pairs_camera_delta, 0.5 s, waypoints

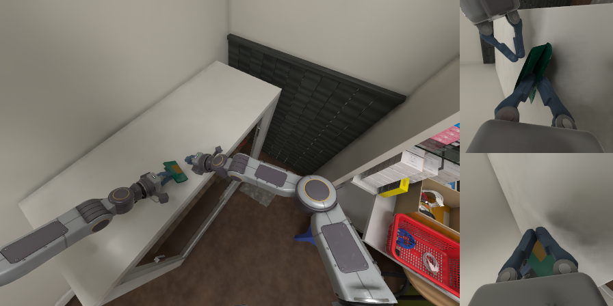R -164 30 621, -79 -7 61, 45 61 65, 0. L -227 84 596, 54 -33 78, -33 76 55, 1. Base. Head -6 60. Camera 1512, 0 -50 -87

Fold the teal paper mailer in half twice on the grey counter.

L: position x=+0 y=+0 z=+0 grip=-1 | base forward=+0 left=+0 turn_left=+0.0 | head pan=-0.1 tilt=+0.0
